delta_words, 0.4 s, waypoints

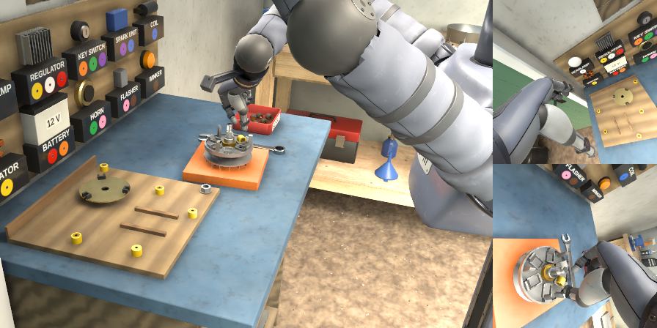R 9 454 1069, 25 96 16, -54 0 84, 15, tips 15 26 124, 16 68 125, 7 44 65, -10 41 59, -22 41 53. L -119 127 788, 0 100 0, 100 0 -8, 96, tips 15 12 123, 21 -106 124, 4 -106 125, -13 -107 122, -28 -104 102. Base. Camera 570, 3 46 89, 100 -6 0

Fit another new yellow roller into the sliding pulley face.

R left 51 up 28 near 46 tipnear 11 ccw 15 tipleft 12 open 2t500499500i499502500m499500508r500499505l500499505 L right 0 B500500500
